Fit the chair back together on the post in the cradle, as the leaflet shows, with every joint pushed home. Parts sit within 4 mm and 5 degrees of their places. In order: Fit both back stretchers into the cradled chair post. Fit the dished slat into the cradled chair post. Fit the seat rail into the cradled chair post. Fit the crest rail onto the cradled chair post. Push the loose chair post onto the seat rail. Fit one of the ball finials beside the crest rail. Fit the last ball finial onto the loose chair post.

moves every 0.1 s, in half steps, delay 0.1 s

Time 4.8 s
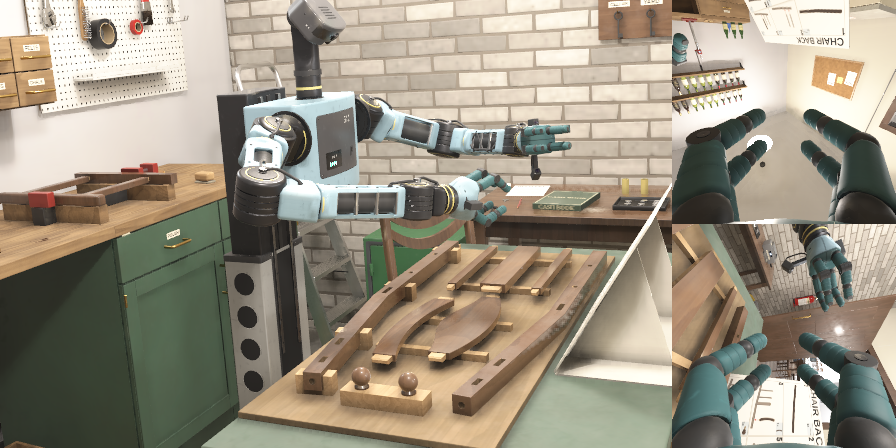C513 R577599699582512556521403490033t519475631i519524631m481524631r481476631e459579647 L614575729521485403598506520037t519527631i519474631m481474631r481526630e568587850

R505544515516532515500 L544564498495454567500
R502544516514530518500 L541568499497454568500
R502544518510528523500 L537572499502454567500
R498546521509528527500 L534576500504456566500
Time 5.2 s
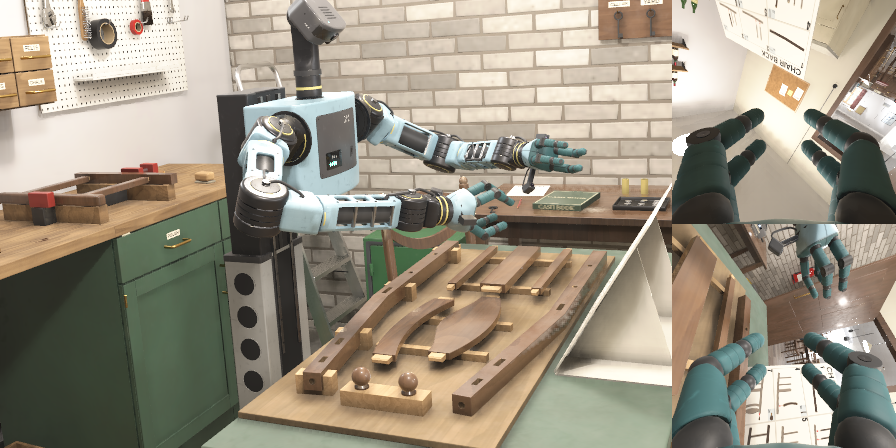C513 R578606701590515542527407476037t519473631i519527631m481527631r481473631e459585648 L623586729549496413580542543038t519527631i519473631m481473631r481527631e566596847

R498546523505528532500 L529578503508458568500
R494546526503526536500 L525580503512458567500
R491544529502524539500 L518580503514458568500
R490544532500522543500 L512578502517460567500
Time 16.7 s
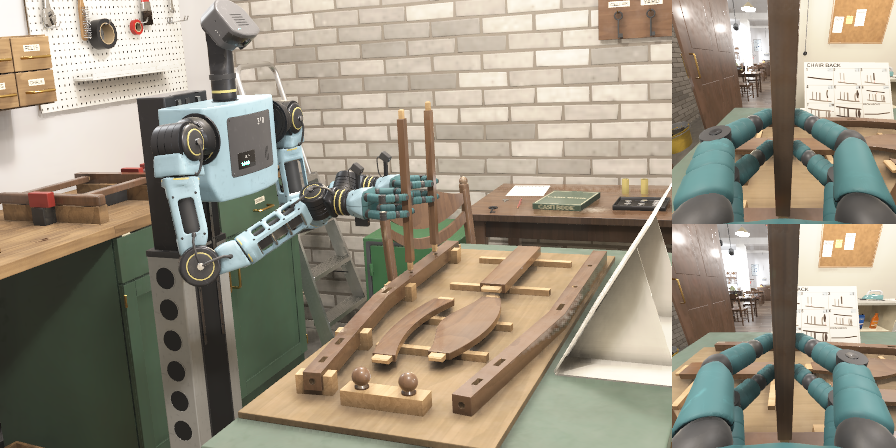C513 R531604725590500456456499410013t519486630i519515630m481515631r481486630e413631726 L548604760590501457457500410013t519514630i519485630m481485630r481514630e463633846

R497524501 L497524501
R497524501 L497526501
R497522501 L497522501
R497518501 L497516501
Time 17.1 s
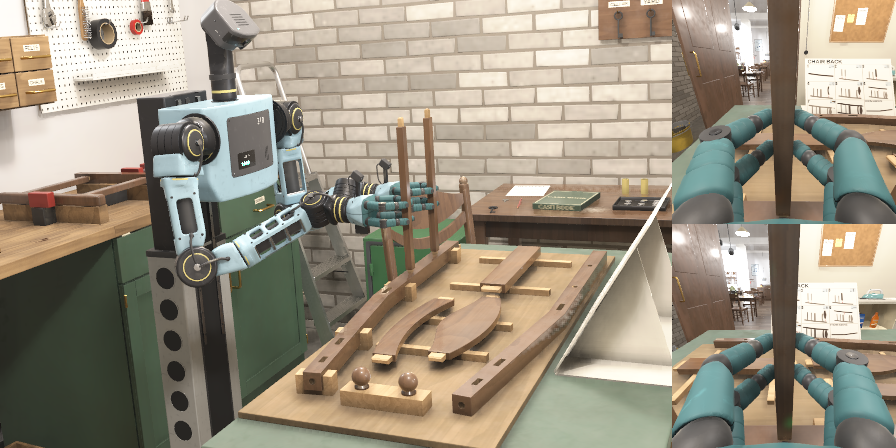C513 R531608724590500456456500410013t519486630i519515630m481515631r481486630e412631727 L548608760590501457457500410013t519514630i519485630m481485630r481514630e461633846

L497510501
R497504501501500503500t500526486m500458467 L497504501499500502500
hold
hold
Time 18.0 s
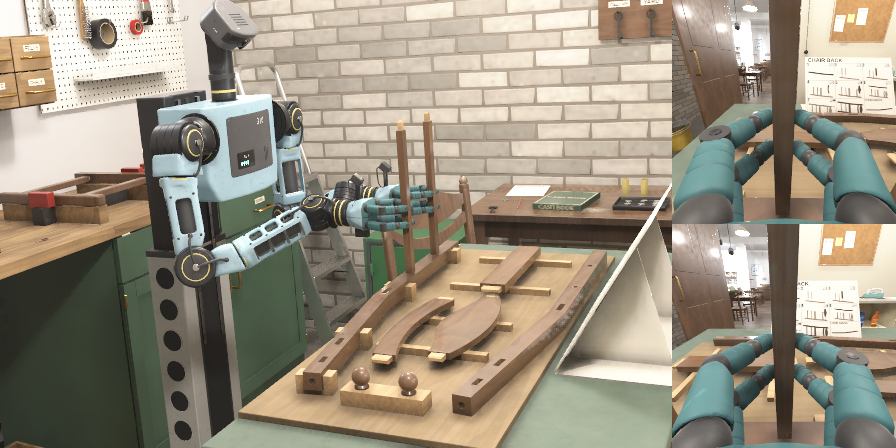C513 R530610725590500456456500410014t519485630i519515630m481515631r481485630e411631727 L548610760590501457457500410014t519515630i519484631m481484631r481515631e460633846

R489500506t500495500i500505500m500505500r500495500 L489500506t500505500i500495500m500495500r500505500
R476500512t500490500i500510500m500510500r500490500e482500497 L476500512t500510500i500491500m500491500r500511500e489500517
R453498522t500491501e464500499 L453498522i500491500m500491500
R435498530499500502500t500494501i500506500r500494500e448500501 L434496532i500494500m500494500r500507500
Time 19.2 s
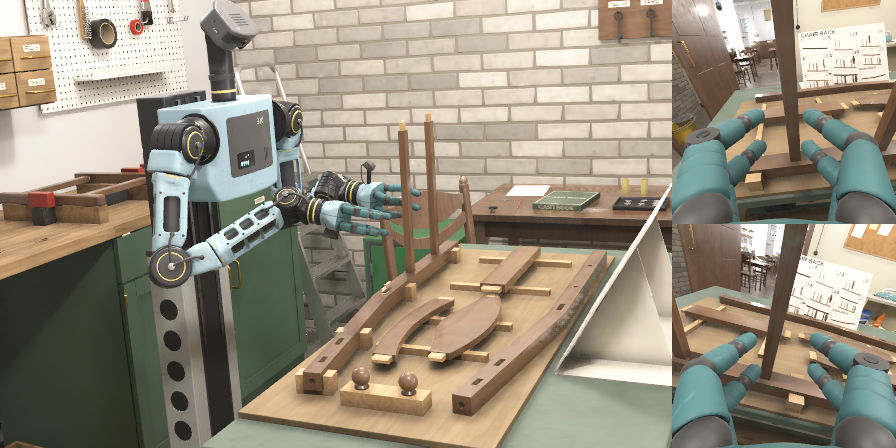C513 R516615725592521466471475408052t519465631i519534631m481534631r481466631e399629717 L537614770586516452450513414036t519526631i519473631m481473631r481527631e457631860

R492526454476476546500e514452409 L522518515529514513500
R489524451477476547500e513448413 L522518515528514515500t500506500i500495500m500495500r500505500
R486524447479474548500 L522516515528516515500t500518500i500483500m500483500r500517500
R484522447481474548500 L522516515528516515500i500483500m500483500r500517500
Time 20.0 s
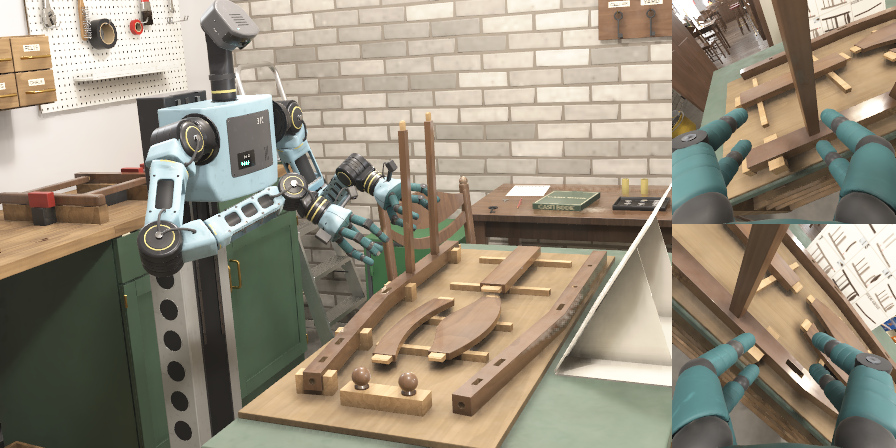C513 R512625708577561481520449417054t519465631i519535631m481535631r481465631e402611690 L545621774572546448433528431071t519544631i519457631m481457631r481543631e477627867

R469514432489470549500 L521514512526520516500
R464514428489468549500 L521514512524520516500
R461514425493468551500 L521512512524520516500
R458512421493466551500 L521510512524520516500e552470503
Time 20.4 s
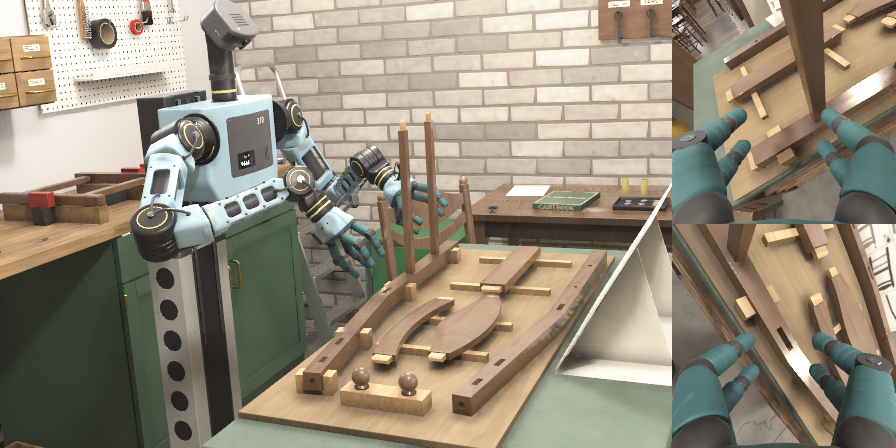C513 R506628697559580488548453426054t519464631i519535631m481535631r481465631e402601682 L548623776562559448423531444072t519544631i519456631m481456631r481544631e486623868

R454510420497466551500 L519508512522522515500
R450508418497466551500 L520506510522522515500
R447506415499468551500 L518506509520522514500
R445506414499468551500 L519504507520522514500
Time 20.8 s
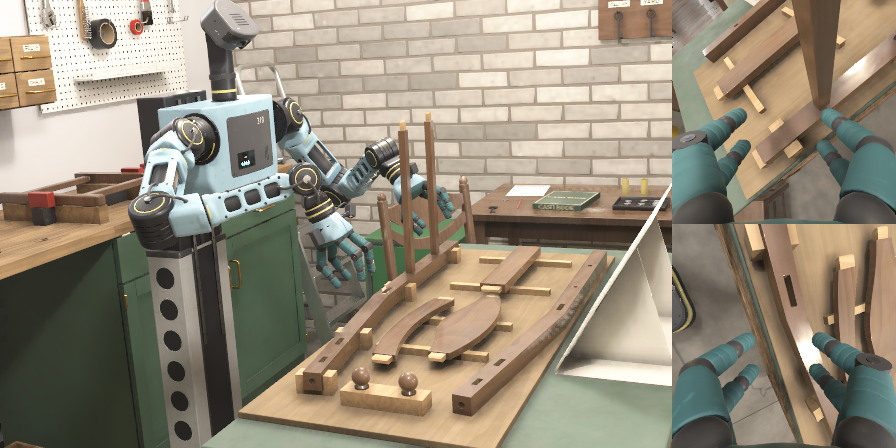C513 R498631683536593495573469439054t519465631i519535631m481535631r481465631e403593678 L552625778550571450415530458072t519544631i519456631m481456631r481544631e494618869

R446506419500470549500 L517502507518520514500
R450504425502472546500 L515502506516518513500
R459504441501478537500 L509500504513514510500
R469502458500484528500 L506500502510510508500
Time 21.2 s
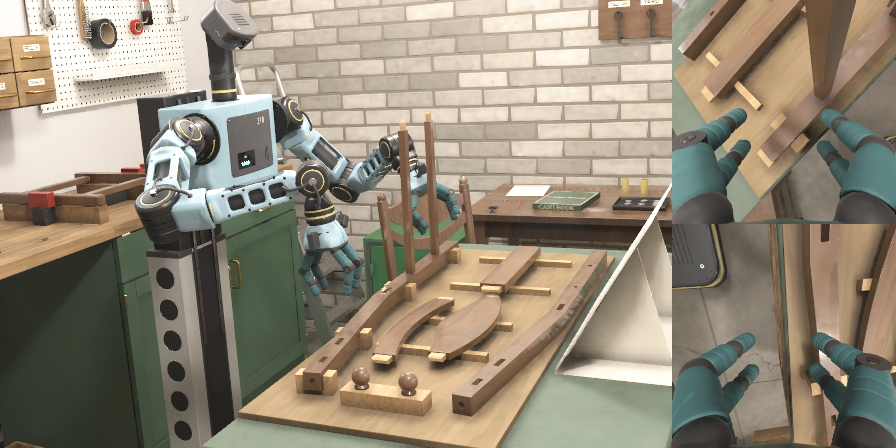C513 R489632669510600500588491454054t519465631i519535631m481535631r481465631e408590676 L554626778538579453408527471072t519544631i519456631m481456631r481544631e500614867

R481502478
L501500503
hold
hold
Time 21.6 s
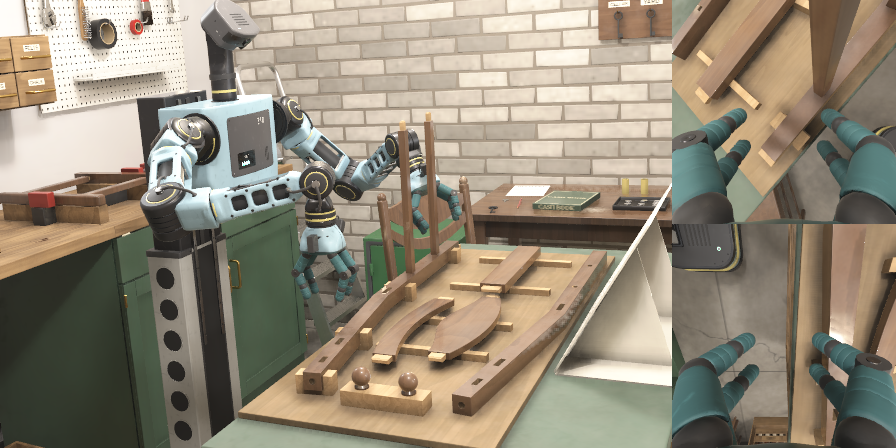C513 R486632665501600500591500458054t519465631i519535631m481535631r481465631e411589676 L555626779534582455407526475072t519544631i519456631m481456631r481544631e502613865

hold
hold
hold
R501498503 L499500502
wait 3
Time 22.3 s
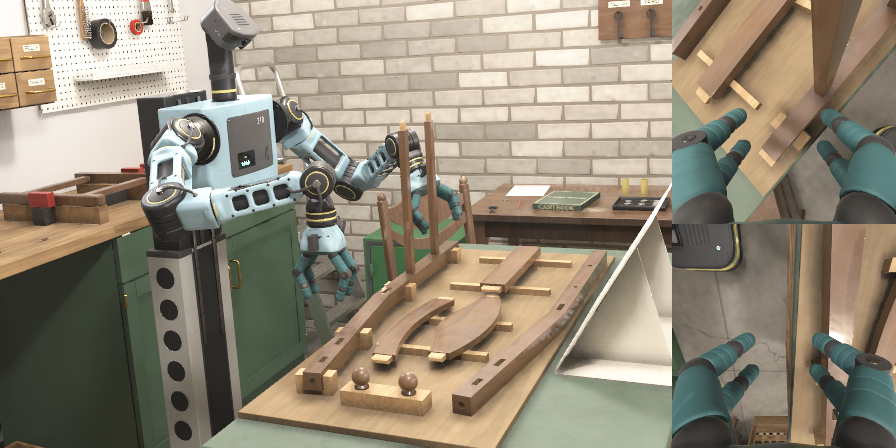C513 R486632665501600500591499458054t519465631i519535631m481535631r481465631e411589676 L555627779535582455407526475072t519544631i519456631m481456631r481544631e502613865

B501500500
L499498502 B507500500
B518500500
B530500500
B541500500
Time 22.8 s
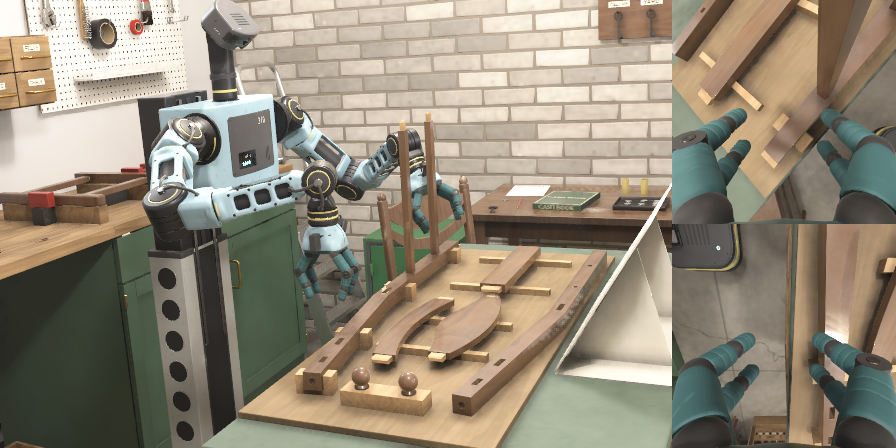C513 R488632664501600500591499458054t519465631i519535631m481535631r481465631e414589675 L557626778535582454407526475072t519544631i519456631m481456631r481544631e505613863

B548500501
B552500501
R497498503 B551500501
B546500500
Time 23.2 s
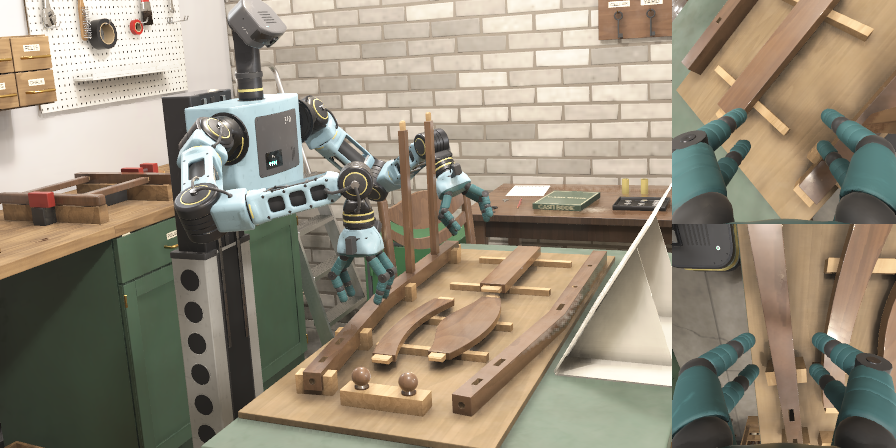C513 R507633655500600500591500458054t519465631i519535631m481535631r481465631e431589666 L575627769535582455407525475072t519544631i519456631m481456631r481544631e522613855

B537500500
B526500500
B514500500
hold
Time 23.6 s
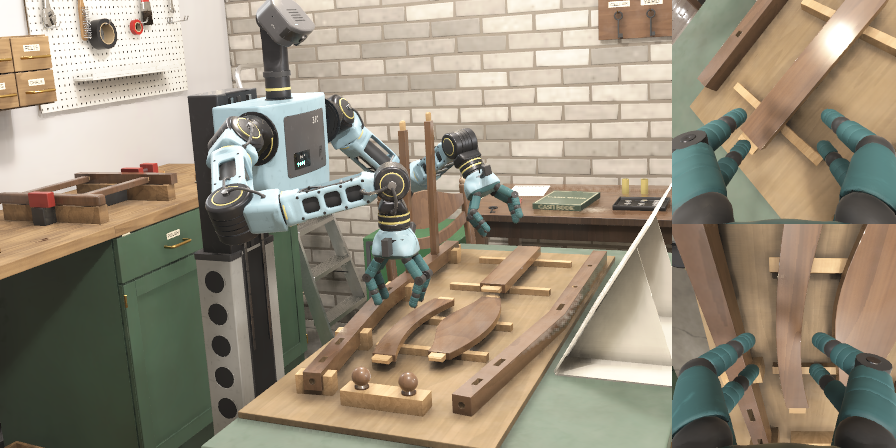C513 R521633648500600500591500458054t519465631i519535631m481535631r481465631e445589659 L590627762535582455407525475072t519544631i519456631m481456631r481544631e536613849

hold
hold
hold
hold
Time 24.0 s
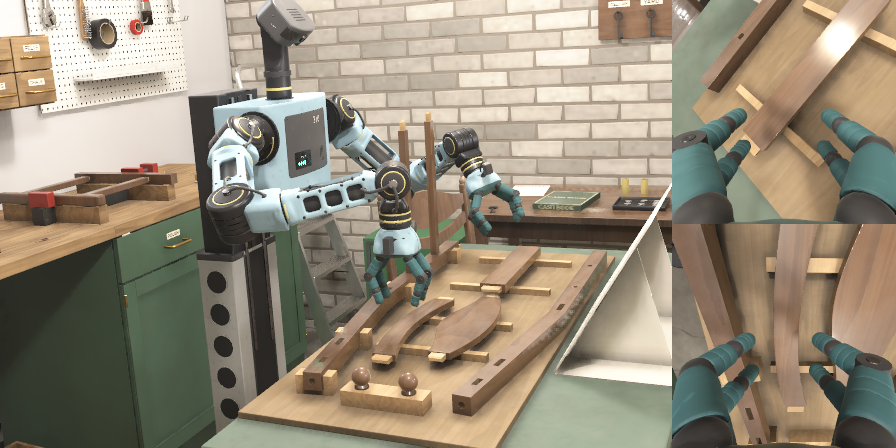C513 R521632648501600500591499458054t519465631i519535631m481535631r481465631e446589659 L590626762535582455407526475072t519544631i519456631m481456631r481544631e537613848

hold
hold
hold
L502500501504504501500
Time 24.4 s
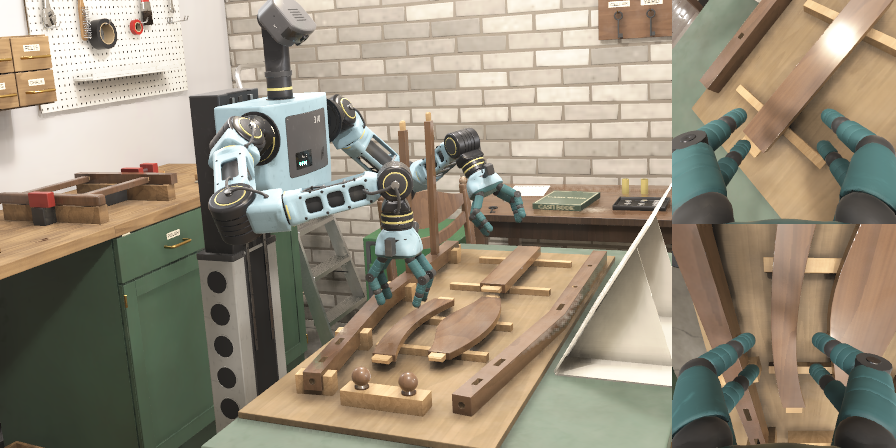C513 R522632648500600500591500458054t519465631i519535631m481535631r481465631e446589659 L590627762535582455407526475072t519544631i519456631m481456631r481544631e537613848

L506500500509510505500
L512500496515520510500
L516498491522530515500
R497500501 L519498484529538518500
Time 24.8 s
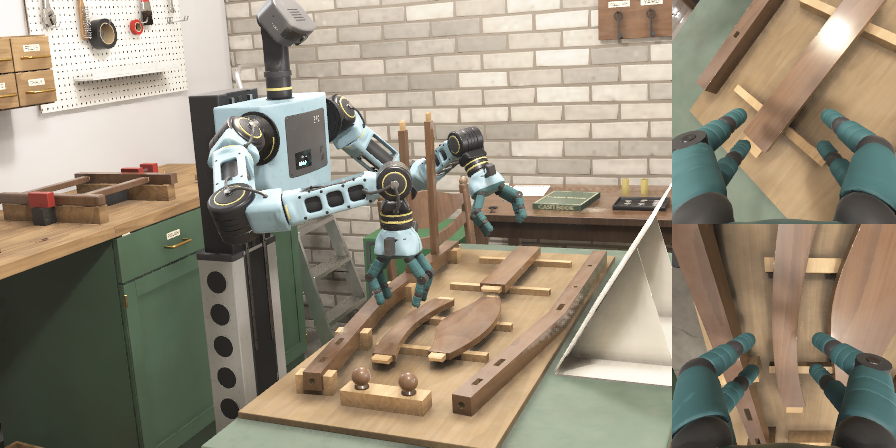C513 R522632648501600500591499458054t519465631i519535631m481535631r481465631e446589659 L591627762532584456406525479072t519544631i519456631m481456631r481544631e539611846

R498500499 L518498475533542519500
L515498463536544518500
L511500455537544516500
L505504444536544512500
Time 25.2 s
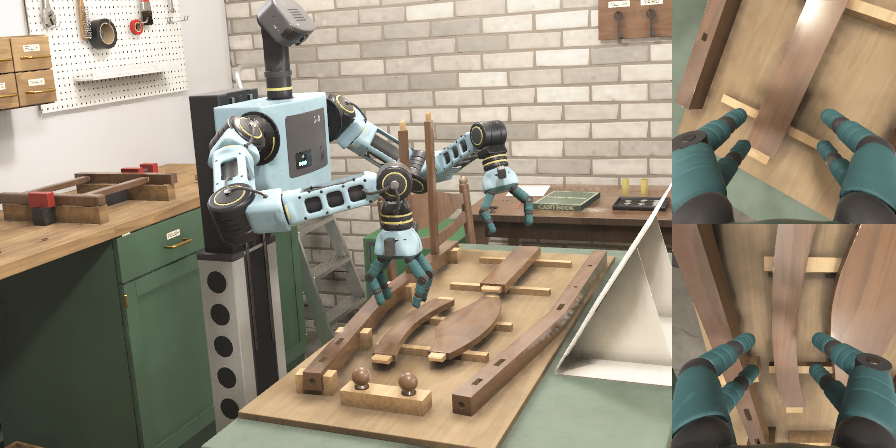C513 R522632648501600500591499458054t519465631i519535631m481535631r481465631e446589659 L594627758512594468401515506072t519544631i519456631m481456631r481544631e548604835

R497498501 L498508439536542507500
R496498500 L493514435535538503500
L490516438532532500500
R497500501 L489516451525524497500
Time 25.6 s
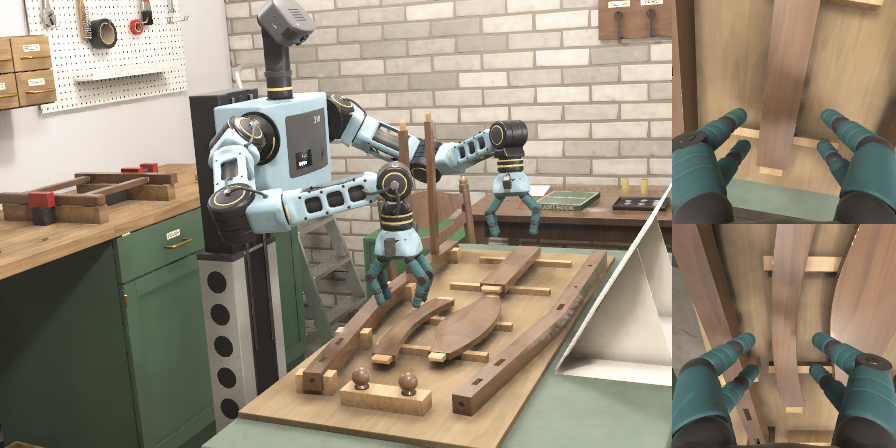C513 R522632648501600500591499458054t519465631i519535631m481535631r481465631e446589659 L594629748500599487406504533072t519544631i519456631m481456631r481544631e553595817

L490512466517516496500
L493508484510508497500
hold
L497500501
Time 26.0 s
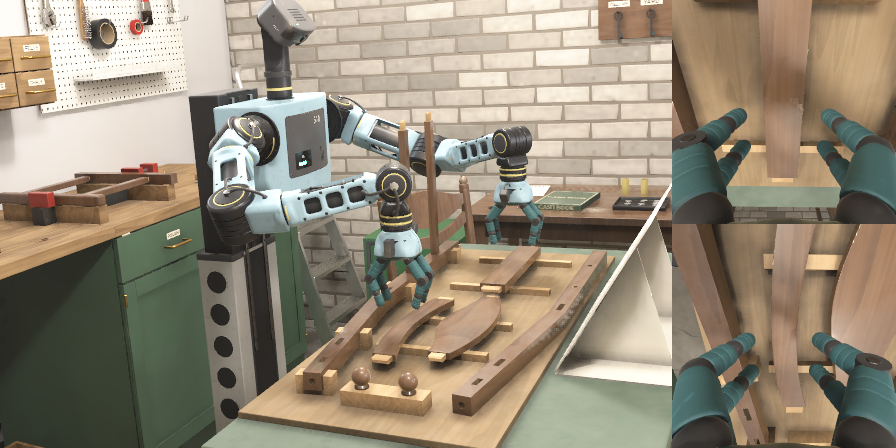C513 R521633648501600500591499458054t519465631i519535631m481535631r481465631e446589659 L593631741500600500410500544072t519544631i519456631m481456631r481544631e552590806

hold
hold
R499510502 L499510502
R499522502 L499524502498500499500
R499542502499500502500 L499542502
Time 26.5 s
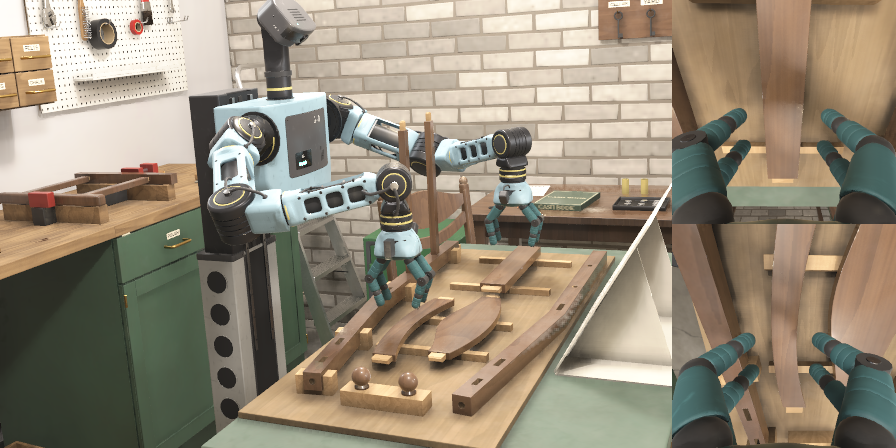C513 R521633648501600500591499458054t519465631i519535631m481535631r481465631e446589659 L593632741500600500410500544072t519544631i519456631m481456631r481544631e552589805

R499554502 L499556502
R499560504 L499560502
R499556504t500506500i500494500m500494500r500506500 L499556502t500495500i500506500m500506500r500494500
R499542504t500512500i500488500m500488500r500512500 L497542503t500489500i500512500m500512500r500488500
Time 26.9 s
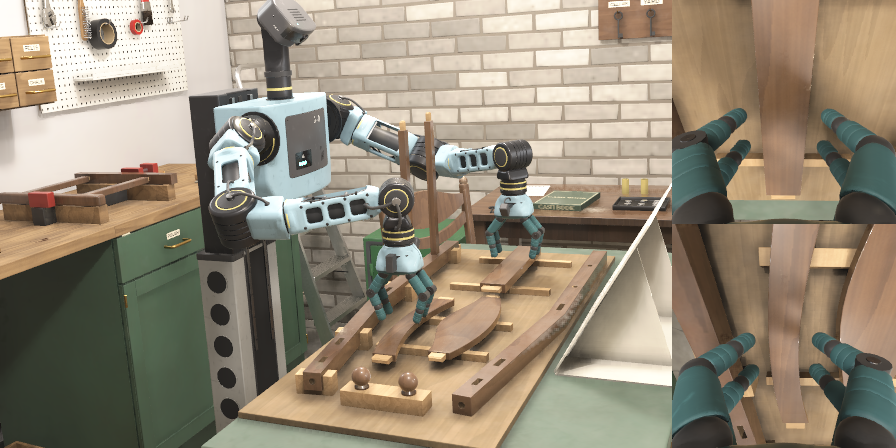C513 R522641648499600500591500458054t519465631i519535631m481535631r481465631e446592660 L593640741500600500410500544072t519544631i519456631m481456631r481544631e551592805

R499528502t500512500i500488500m500488500 L499530504t500489500i500512500m500512500r500488500
R499514502t500512500i500488500m500488500r500512500 Lt500488500i500512500m500512500r500488500
R499506502t500503499i500494499m500494498r500505499 L499506504t500496499i500506499m500506499r500494499
Rt500515495i500478492m500476491r500523492 Lt500484496i500525494m500524494r500475494
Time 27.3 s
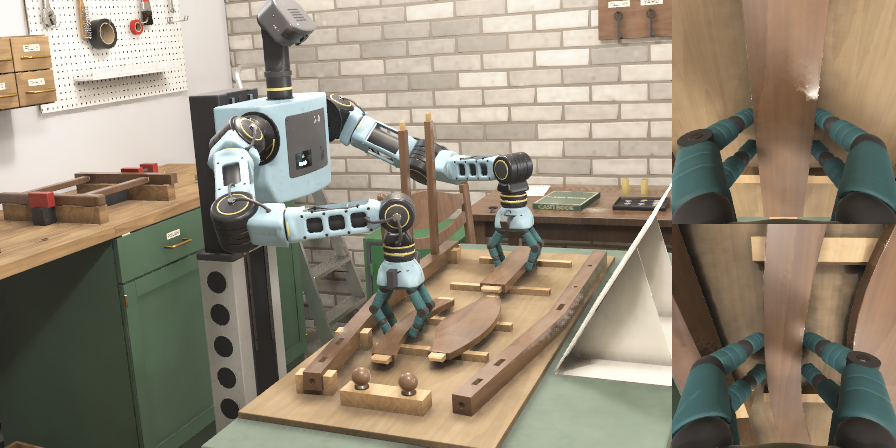C513 R522647648500600500591500458034t519475631i519525631m481526631r481474631e446593661 L593646741500600500410500544053t519534631i519466631m481466631r481535631e550594804

Rt500526487i500461479m500460478r500538479 Lt500472490i500542483m500542483r500458483
Rt500531484i500456472m500454471r500544472 Lt500467487i500550475m500549475r500451476
Rm500455472 Lr500452476
Ri500457473r500543473
Rt500529486
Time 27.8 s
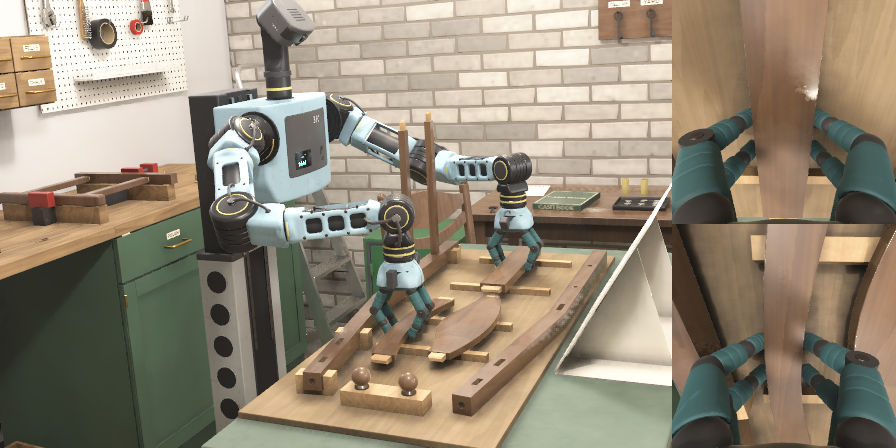C513 R522647648500600499591500458029t519478630i519523630m481524631r481477630e446594661 L593646741500600500410501544048t519531630i519467631m481467631r481531631e550594805

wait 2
R499490502 L499490502
R499476502 L499478502
R499452502 L499452502
R497434503 L497428501496500499500
R496428505 L498402499491498496500
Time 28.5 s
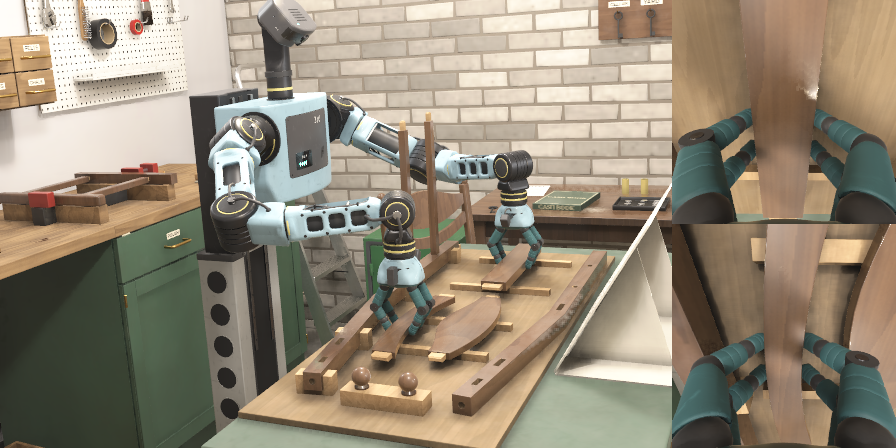C513 R522646647500600500591500458029t519478630i519523630m481524631r481477630e446593660 L593645741500600500410500544048t519531630i519467631m481467631r481531631e550594805

R496436505 L498386495486498492500
R499456504 L499370491478496489500e519472522
L498360489472496485500
R499490502 L499352487466494482500
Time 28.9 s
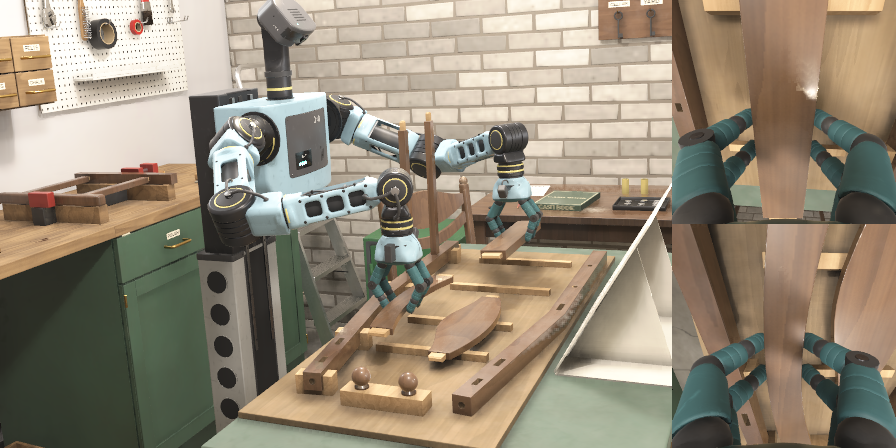C513 R521634648500600499591500458029t519478630i519523630m481524631r481477630e446590659 L593626739504600493410507543048t519531630i519467631m481467631r481531631e553590807

L497346486462492481500
L497344486460492480500
L496344488460492480500
L495344490459492480500
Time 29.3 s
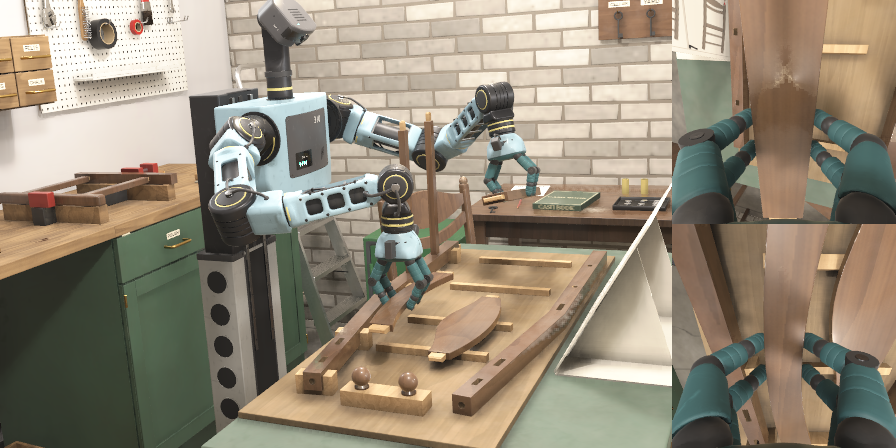C513 R522633648500600500591500458029t519478630i519523630m481524631r481477630e446590659 L593601736516595474410525536048t519531630i519467631m481467631r481531631e556586811

L494344489458492481500
L492346488456492481500
L489348485454492480500e509464499
L486354480452492479500
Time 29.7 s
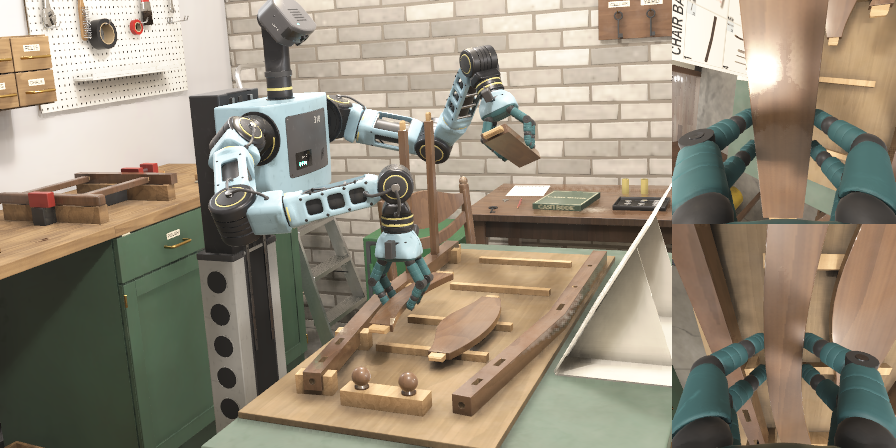C513 R522633648500600500591500458029t519478630i519523630m481524631r481477630e446590659 L593576733528584453412542524048t519531630i519467631m481467631r481531631e557581812

L482362474450492479500
L476384467450492480500
L474408462451492483500
L475440465460492487500
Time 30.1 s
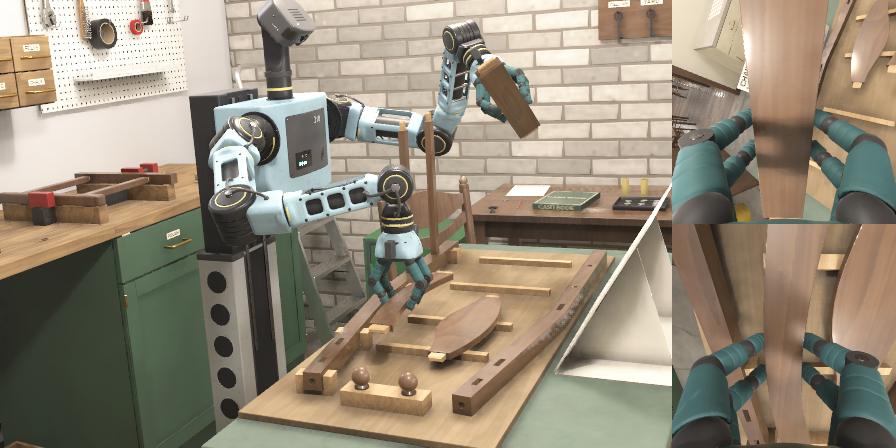C513 R522633648500600500591500458029t519478630i519523630m481524631r481477630e446590659 L591552728540564435418556506048t519531630i519467631m481467631r481531631e558576811

L479464470469494490500
hold
L493492495490500498500
hold
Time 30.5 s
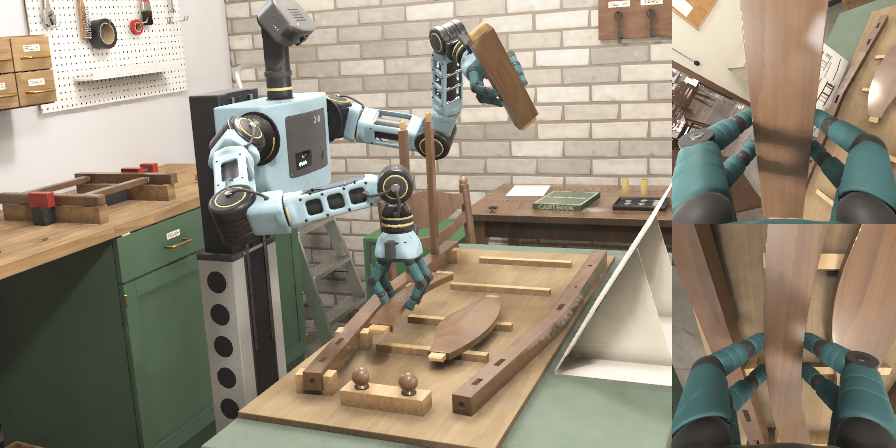C513 R522634647500600500591500458029t519478630i519523630m481524631r481477630e446590659 L588544722546548425421561491048t519531630i519467631m481467631r481531631e557579808

hold
hold
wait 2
L496498505
R499496504 Lt500469489
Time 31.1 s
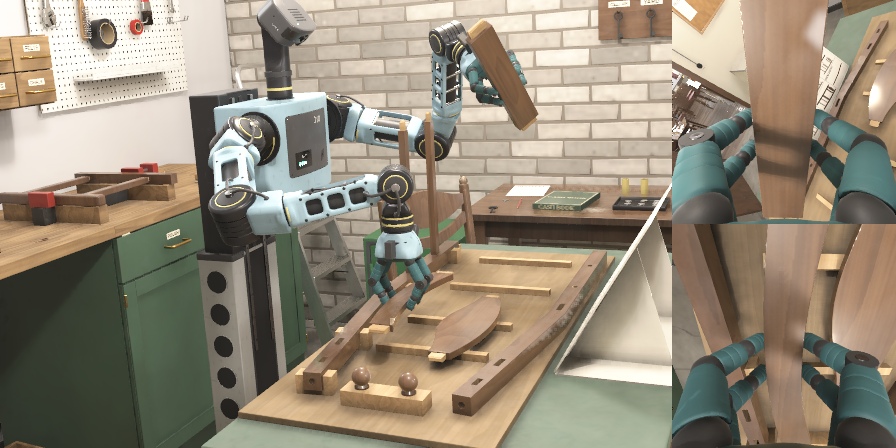C513 R522634647500600500591500458029t519478630i519523630m481524631r481477630e446590659 L588544722545547424421561491048t519531630i519467631m481467631r481531631e557579808

hold
L498498506
hold
hold
B498497500
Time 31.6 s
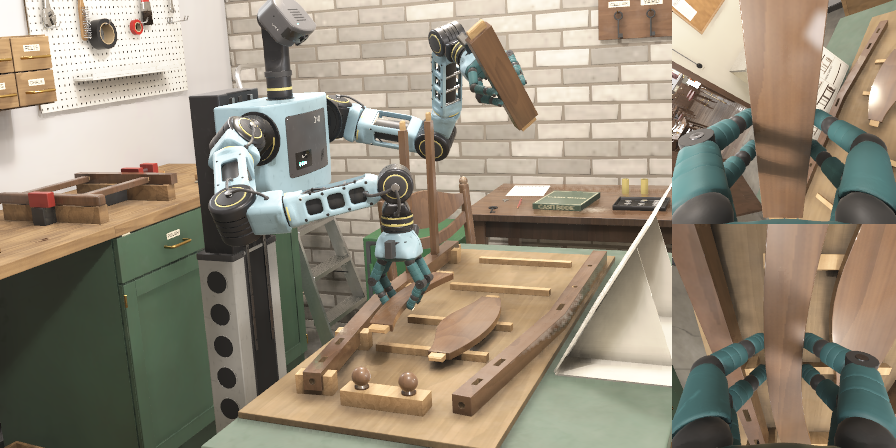C513 R522633648500600500591500458029t519478630i519523630m481524631r481477630e446590659 L587544722546547424421561491048t519531630i519467631m481467631r481531631e557580809

B491489500
B482478500
R489496500501500498500 B473466500
B467458500
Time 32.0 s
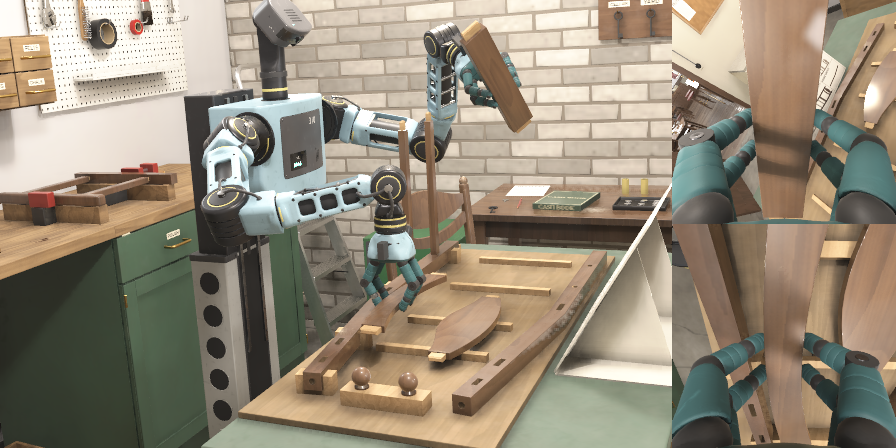C513 R516633645499600499591501458029t519478630i519523630m481524631r481477630e441590657 L582544720545547424421561491048t519531630i519467631m481467631r481531631e552580806

B463452500
B462451500
B463453500
B468459500
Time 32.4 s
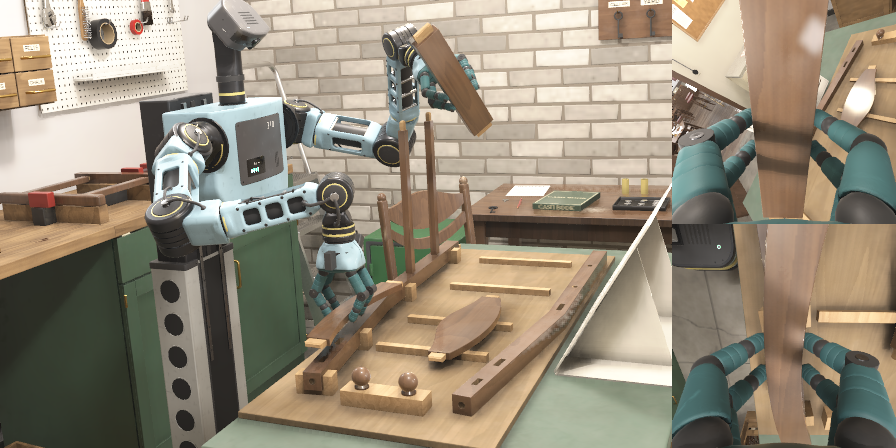C513 R495633635500600500591500458029t519478630i519523630m481524631r481477630e420590646 L560543709546547424422561491048t519531630i519467631m481467631r481531631e530580796

B474468500
R502498505 B483479500
Rt499528487i500456472
hold
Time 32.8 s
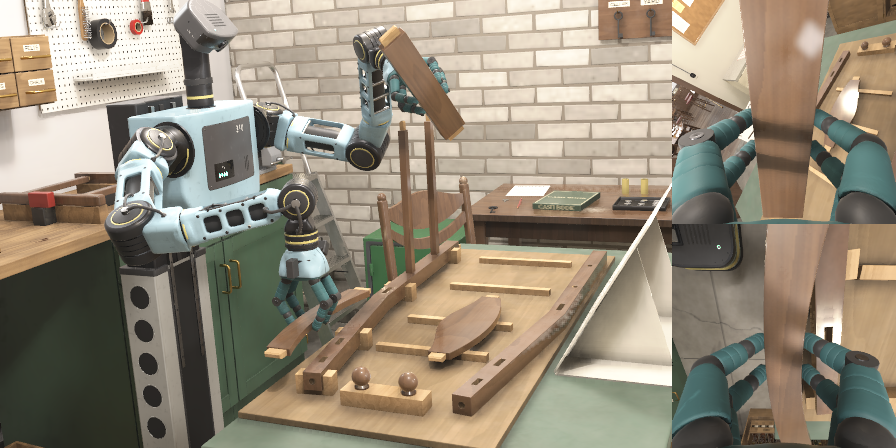C513 R478633627500600500591500458029t519478630i519523630m481524631r481477630e404590639 L543543701546547424422561491048t519531630i519467631m481467631r481531631e514580788

R505498504
hold
hold
hold
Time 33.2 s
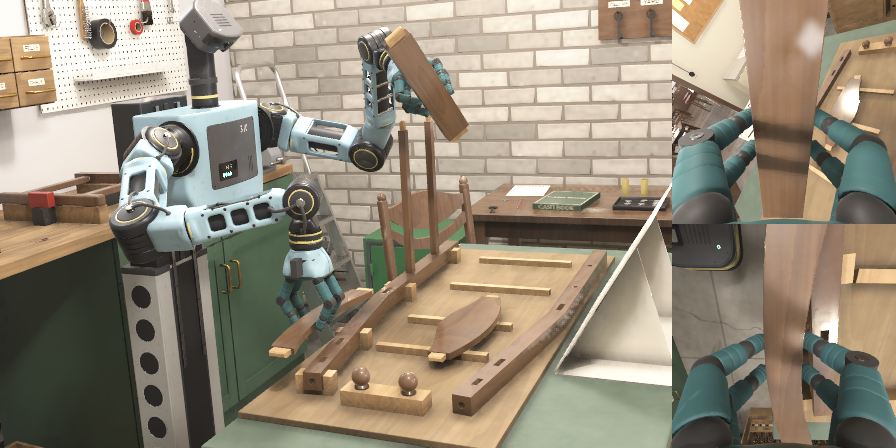C513 R480633627500600500591500458029t518478630i519523630m481524631r481477630e404590638 L546544702545547424421561491048t519531630i519467631m481467631r481531631e514580788

hold
hold
hold
R500484504501504496500 L497498503498500499500
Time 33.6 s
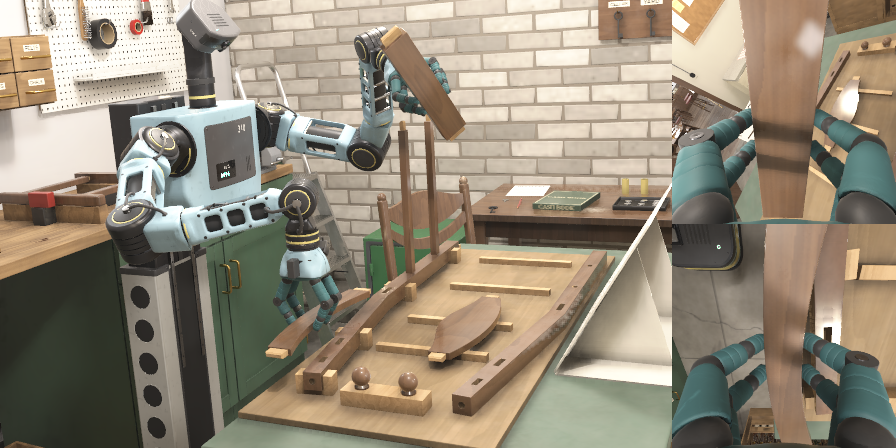C513 R479633627500600500591500458029t518478630i519523630m481524631r481477630e404590638 L545544701545547424421561491048t519531630i519467631m481467631r481531631e514580788

R502466507505508493500 L492498499496500499500
R504434512508514486500 L490500494494498500500
R510406519512520479500 L490504492492498499500
R512382520517526472500 L490508487487496499500
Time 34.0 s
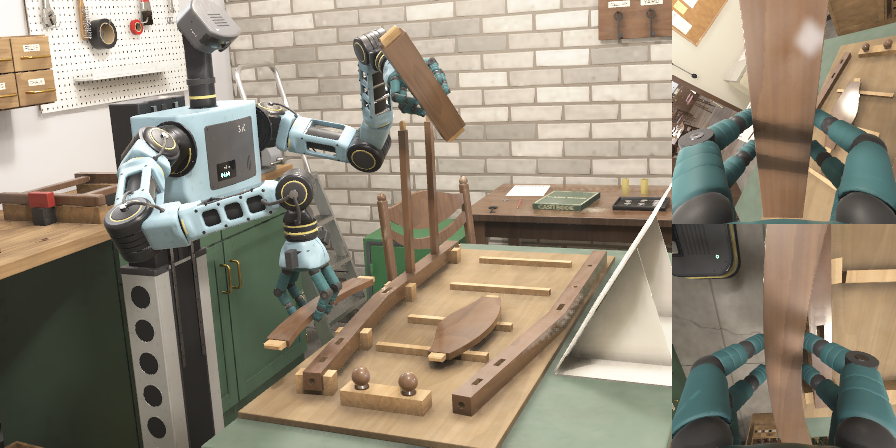C513 R480627628505600503589497454029t518478630i519523630m481524631r481477630e403589638 L544544700546545424422561489048t519531630i519467631m481467631r481531631e514580788

R511370521521530468500 L487514484486496499500
R508366518523532464500 L483518483486496499500
R503368514522532459500 L480524479484496498500
R498376512523532457500 L478528479483494500500
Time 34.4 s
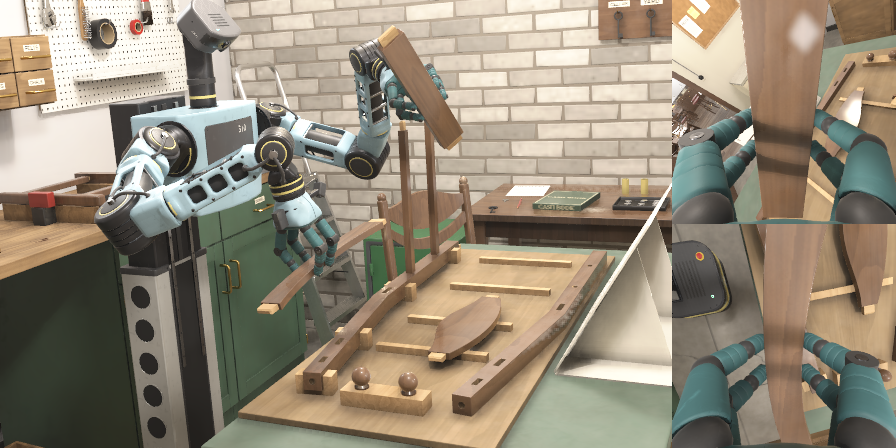C513 R482606631524596511578487438029t518478630i519523630m481524631r481477630e400585636 L542546697548539422422561483048t519531630i519467631m481467631r481531631e512584787

R495388509522532455500 L476534478482492502500
R492406505522530455500 L476538480482492502500
R490422503520526454500 L475542482482492502500
R489438500517524457500 L478542485482492502500
